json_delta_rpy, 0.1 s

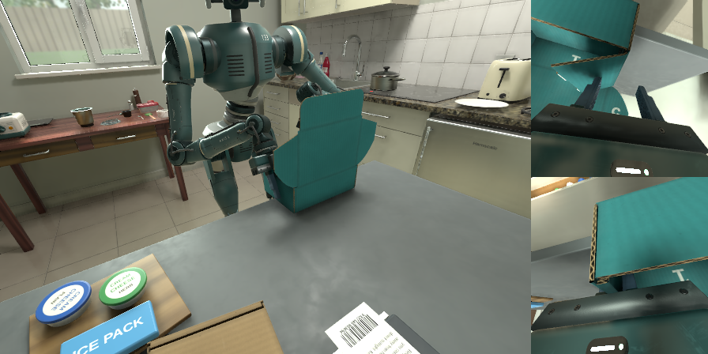R 453 -110 829, 52 0 -86, 1 100 1, 9. L 421 129 916, 72 -2 -69, -2 100 -4, 62. Base. Camera 948 -443 1203, -76 44 -47, 52 85 -4

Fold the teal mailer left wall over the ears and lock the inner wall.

{"right": {"grip": 0.06}, "left": {"position": {"x": 7.4, "y": -3.8, "z": -9.4}, "rotation": {"roll": 0.9, "pitch": 3.1, "yaw": -0.1}, "grip": 0.57}}
